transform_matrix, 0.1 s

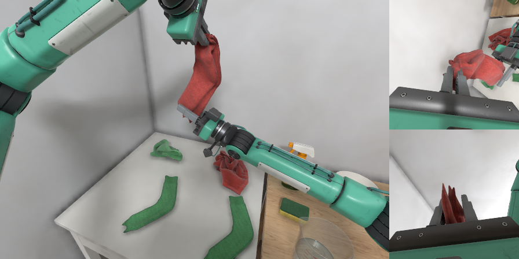R 661 163 1175, 24 88 42, -97 26 0, 30. L 637 100 1370, 82 -22 -53, -51 15 -85, 6. Base. Head 12 30. Camera 145 20 1402, 85 18 -50, 21 -98 0
right matrix: 0.107 -0.966 0.237 0.661 0.402 0.260 0.878 0.163 -0.909 0.001 0.416 1.175; gripper: 0.030
left matrix: -0.260 -0.512 0.819 0.637 -0.966 0.145 -0.216 0.100 -0.008 -0.847 -0.532 1.370; gripper: 0.006
base: 0.000 0.000 0.000
head: 0.210 0.523

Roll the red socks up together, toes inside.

right matrix: 0.114 -0.966 0.233 0.661 0.403 0.260 0.878 0.163 -0.908 -0.006 0.419 1.175; gripper: 0.025
left matrix: -0.260 -0.511 0.819 0.637 -0.965 0.146 -0.216 0.100 -0.009 -0.847 -0.531 1.370; gripper: 0.005
head: 0.210 0.525
